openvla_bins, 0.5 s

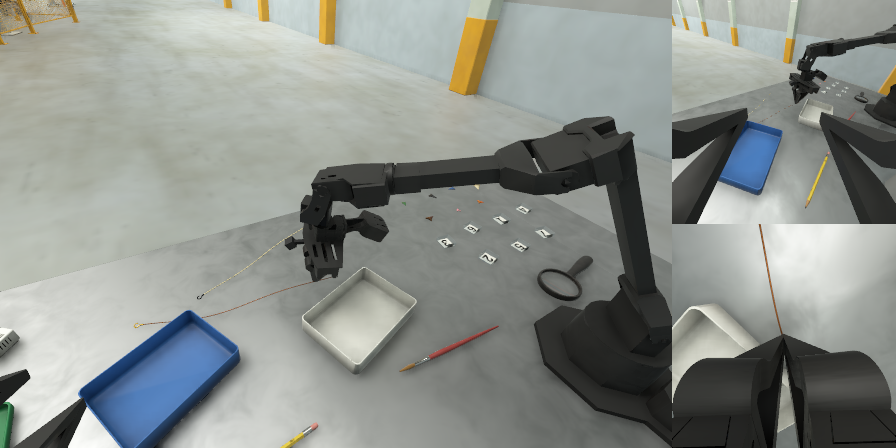R -35 101 625, -10 78 61, -18 -62 76, 0. L -232 140 258, 35 -37 86, 93 19 -30, 66. Camera 511, 5 -80 -60

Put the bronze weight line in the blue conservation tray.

132 60 83 139 116 173 0 128 128 128 128 128 128 255
